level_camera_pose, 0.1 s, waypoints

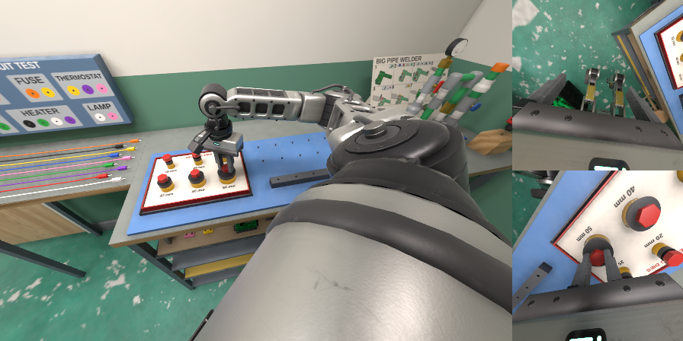R -95 375 381, 0 100 0, -95 0 31, 24. L -338 158 2, 0 100 0, 60 0 80, 110. Base. Head -53 46. Camera 1215, 0 72 70, 100 0 0
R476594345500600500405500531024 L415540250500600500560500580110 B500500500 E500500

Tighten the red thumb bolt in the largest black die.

R476594345500600500429500570000 L415540251
